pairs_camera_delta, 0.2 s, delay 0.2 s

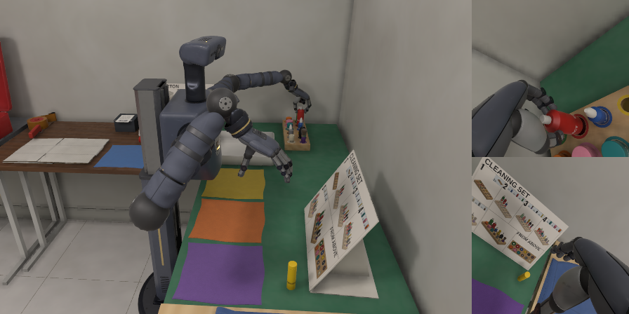R 73 43 997, 0 89 45, 100 3 -7, 96, tips 15 -12 123, 21 106 124, 4 106 125, -13 107 122, -28 104 102. L 361 -257 2109, -1 83 56, -100 5 -8, 32, tips 16 -22 125, 23 -69 125, 6 -69 125, -10 -43 56, -22 -42 51. Base. Camera 842, -1 -89 -45

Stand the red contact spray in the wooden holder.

R: position x=+0 y=+0 z=+0 | L: position x=-1 y=+11 z=+5 grip=-15 thumb thumb_x=+1 thumb_y=-12 thumb_z=-2 index index_x=-1 index_y=+6 index_z=-2 middle middle_x=+0 middle_y=+6 middle_z=-2 ring ring_x=+0 ring_y=+1 ring_z=+0 little little_x=+0 little_y=+0 little_z=+0 | base forward=+0 left=+0 turn_left=+0.0
